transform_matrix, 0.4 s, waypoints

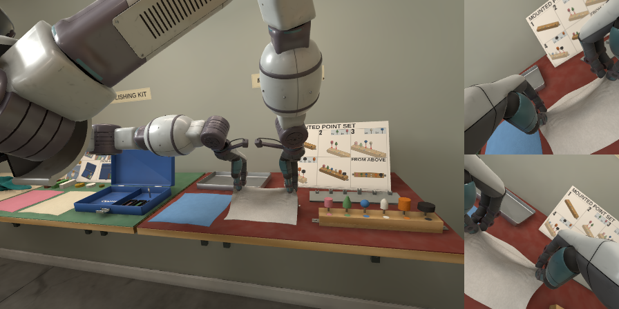R 644 -550 95, 1 0 -100, 100 3 1, 0, tips 23 49 152, 31 66 154, 7 59 154. L 644 -361 95, 0 0 -100, -100 3 0, 0, tips 23 -51 151, 30 -70 153, 6 -62 154. Base. Camera -203 -653 412, 92 33 -21, 32 -94 -9
right matrix: -0.030 1.000 0.006 0.644 1.000 0.030 -0.005 -0.550 -0.005 0.006 -1.000 0.095; gripper: 0.000; thumb: 0.023 0.049 0.152; index: 0.031 0.066 0.154; middle: 0.007 0.059 0.154
left matrix: -0.031 -1.000 0.000 0.644 -1.000 0.031 0.003 -0.361 -0.003 0.001 -1.000 0.095; gripper: 0.000; thumb: 0.023 -0.051 0.151; index: 0.030 -0.070 0.153; middle: 0.006 -0.062 0.154
base: 0.000 0.000 0.000

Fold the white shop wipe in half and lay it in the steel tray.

right matrix: -0.028 1.000 0.007 0.643 1.000 0.028 -0.003 -0.550 -0.003 0.007 -1.000 0.107; thumb: 0.024 0.068 0.144; index: 0.029 0.052 0.148; middle: 0.006 0.053 0.150
left matrix: -0.027 -1.000 -0.001 0.644 -1.000 0.027 0.003 -0.361 -0.003 0.001 -1.000 0.107; thumb: 0.024 -0.069 0.144; index: 0.029 -0.057 0.148; middle: 0.006 -0.056 0.150
